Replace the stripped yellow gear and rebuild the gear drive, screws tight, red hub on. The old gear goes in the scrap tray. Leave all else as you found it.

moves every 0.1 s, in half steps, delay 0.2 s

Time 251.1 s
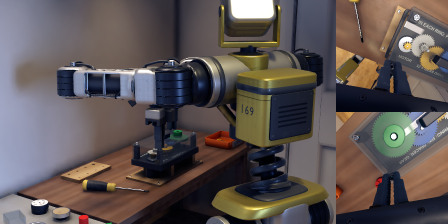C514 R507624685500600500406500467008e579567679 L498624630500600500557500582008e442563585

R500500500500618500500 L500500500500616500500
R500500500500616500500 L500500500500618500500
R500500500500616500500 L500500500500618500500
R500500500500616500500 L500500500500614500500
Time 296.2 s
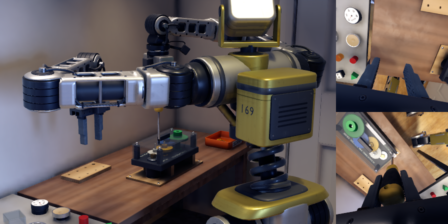C514 R496584631500600501550501413033e559539665 L451609596500600500560500580046e437558525

R441490536500424500500
R436492540500420500500
R449498532501432502500
R465508524501450502500
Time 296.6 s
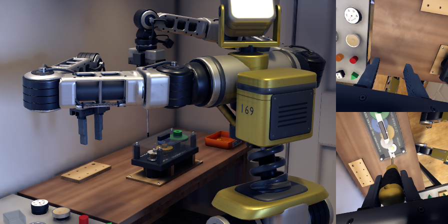C514 R485581639501600500586500449033e552540660 L451609596500600500560500580046e437558525

R481520513501472502500
R491528506
R497518503
R500506500500500500500
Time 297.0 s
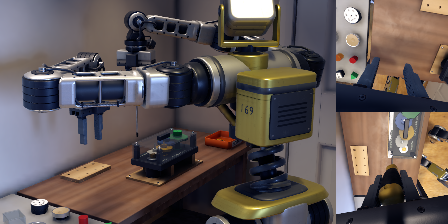C514 R480585642499600501596501472033e549543658 L451609596500600500560500580046e437558525

hold
hold
R498504501500458500500
R498508501500422500500
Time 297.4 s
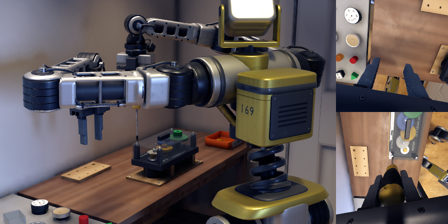C514 R480586642499600501596501472033e549543658 L451609596500600500560500580046e437558525

R499508498500442500500
R500508500
R500512500
R500514500
